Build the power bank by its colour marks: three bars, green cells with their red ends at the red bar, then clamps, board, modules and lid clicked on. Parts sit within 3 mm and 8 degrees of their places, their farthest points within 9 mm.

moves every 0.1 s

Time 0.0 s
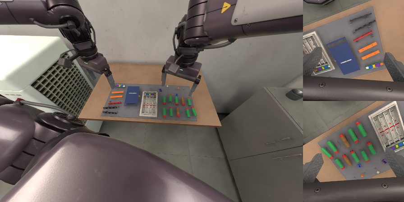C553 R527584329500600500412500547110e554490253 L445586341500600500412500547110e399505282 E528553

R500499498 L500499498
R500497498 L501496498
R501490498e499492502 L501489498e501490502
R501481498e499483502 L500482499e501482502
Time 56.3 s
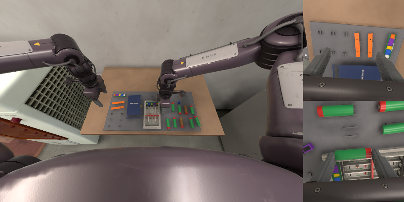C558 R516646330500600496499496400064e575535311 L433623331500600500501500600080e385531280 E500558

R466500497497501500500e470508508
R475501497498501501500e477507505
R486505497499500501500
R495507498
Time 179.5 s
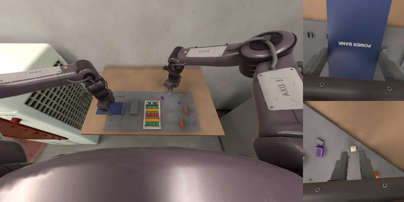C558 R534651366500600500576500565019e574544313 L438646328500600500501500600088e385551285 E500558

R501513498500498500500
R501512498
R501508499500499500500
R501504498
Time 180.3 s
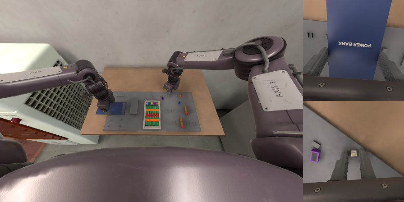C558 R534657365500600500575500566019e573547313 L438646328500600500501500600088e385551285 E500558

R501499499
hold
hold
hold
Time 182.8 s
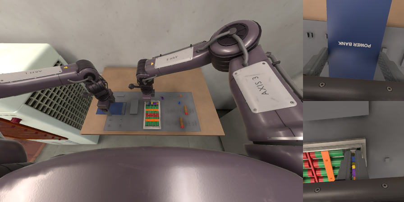C558 R494650342500600500501500600005e551540314 L438646328500600500501500600088e385551285 E500558

hold
hold
R501501499
R502504499
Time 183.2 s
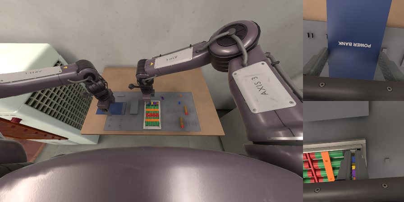C558 R494651342500600500501500600005e551540314 L438646328500600500501500600088e385551285 E500558

R502504499501500499500
R501502499
R501501498500500500500
R501501498500500501510
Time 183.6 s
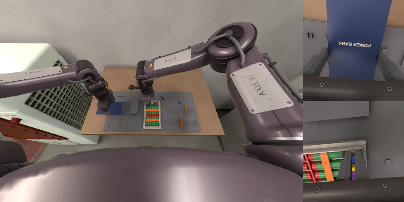C558 R494652342500600500501500600005e550541314 L438646328500600500501500600088e385551285 E500558

R501501498500500500504
hold
R501499500
hold
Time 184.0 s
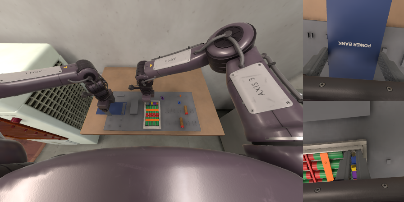C558 R494652342501600500501500600008e550541314 L438646328500600500501500600088e385551285 E500558

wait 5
R501500499500500500492
hold
hold
hold
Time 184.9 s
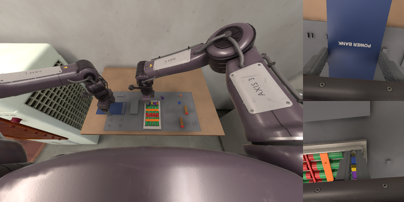C558 R494653342501600500501500600007e550541314 L438646328500600500501500600088e385551285 E500558

hold
hold
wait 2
R501497499
R501495499500502501500
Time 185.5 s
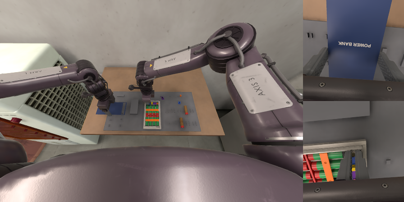C558 R494652342501600500501500600006e550541314 L438646328500600500501500600088e385551285 E500558

R501495499500510501500
R501498498500519500500
R500499498500524500500
R501499499500524500500
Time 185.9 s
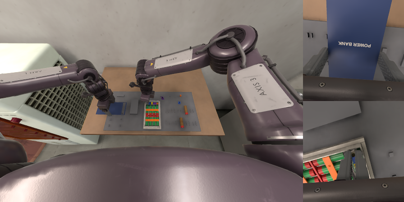C558 R494651342500600500526500597006e552543314 L438646328500600500501500600088e385551285 E500558

R501499499500524500500
R501500498500522500500
R501499499501513500500
hold
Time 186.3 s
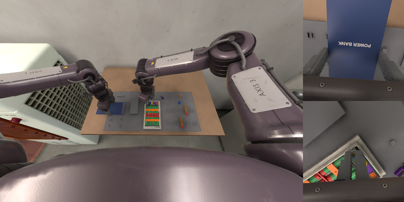C558 R494651342500600500553500584006e554545315 L438646328500600500501500600088e385551285 E500558

R500499498500501500500
hold
R501500499
hold
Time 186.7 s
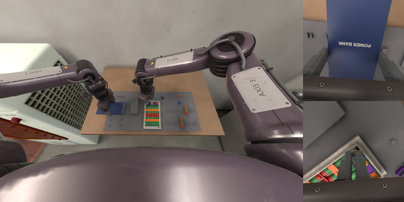C558 R494651342500600500554500584006e553546315 L438646328500600500501500600088e385551285 E500558

R502501499
hold
R501501499
R501501499
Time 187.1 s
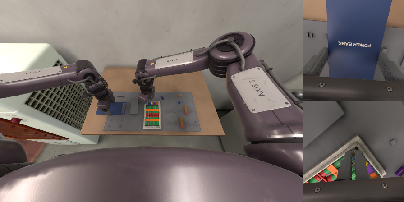C558 R494652342500600500554500584006e553546315 L438646328500600500501500600088e385551285 E500558

hold
hold
hold
R501500498500499500510
R501500498500499500505
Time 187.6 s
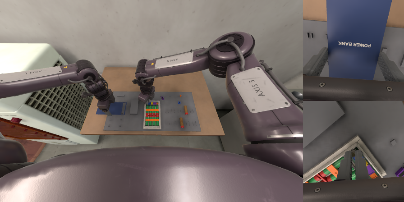C558 R494652342500600500554500584006e553546315 L438646328500600500501500600088e385551285 E500558

R501500498500500500500
hold
hold
hold
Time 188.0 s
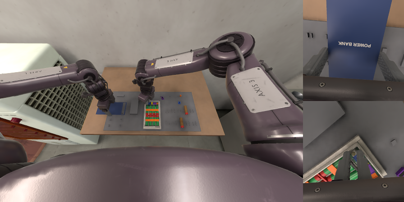C558 R494652342500600500554500584011e553546315 L438646328500600500501500600088e385551285 E500558

hold
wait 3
R501498499
R501497499500498500489
R502497500500485500500
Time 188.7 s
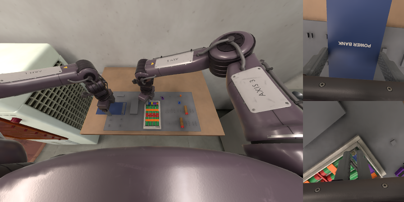C558 R494651342500600500550500587011e553546315 L438646328500600500501500600088e385551285 E500558

R502498499500470500500
R502499499500464500500
R502499500500467500500
R502502499500480500500
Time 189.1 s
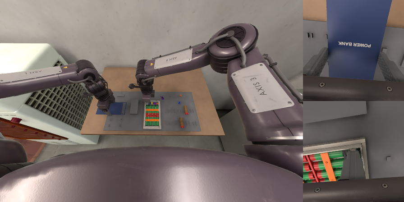C558 R494651342501600500503500600000e551541314 L438646328500600500501500600088e385551285 E500558

R501504499
R501503499
hold
hold
R501505499
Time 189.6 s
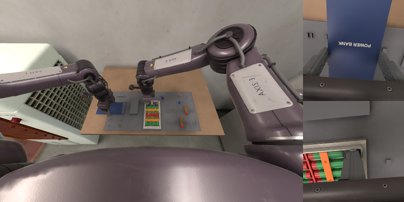C558 R494652342500600500501500600000e551542314 L438646328500600500501500600088e385551285 E500558

R501509499
R501513499500500500500
R502517499
R502517499
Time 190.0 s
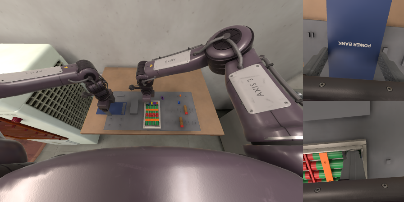C558 R494653344500600500501500600000e550543316 L438646329500600500501500600088e385551287 E500558

hold
hold
hold
R502506499
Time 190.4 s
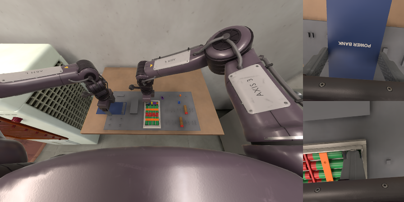C558 R494653344500600500501500600000e550543316 L438646329500600500501500600088e385551287 E500558

R502495499500500500528
R502488499
R505483498
R515487496500501500500
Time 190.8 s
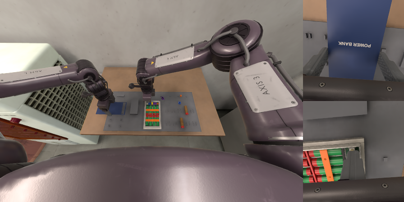C558 R495649342500600500500500600000e553539313 L438646328500600500501500600088e385551284 E500558

R526492499500502500500
R537497501500503500500
R545500503500504500500
R549500503500504500500
